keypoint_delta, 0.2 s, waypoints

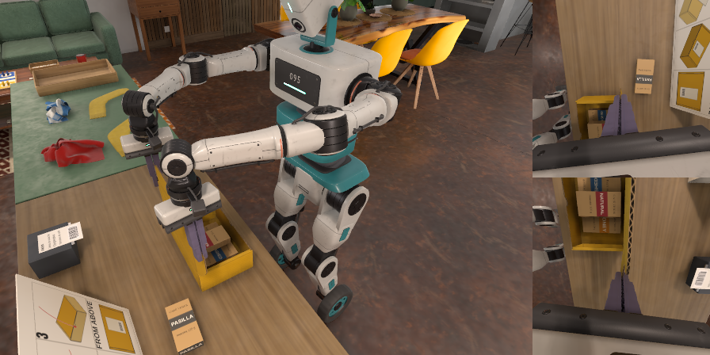R -321 622 779, -3 100 8, -91 1 -42, 2. L -153 623 508, 6 100 -7, -78 0 -62, 2. Base. Camera 818, 0 62 79, 100 0 0

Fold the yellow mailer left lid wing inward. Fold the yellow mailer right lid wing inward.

R516500503507500493512500513 L509500513517500505497500510
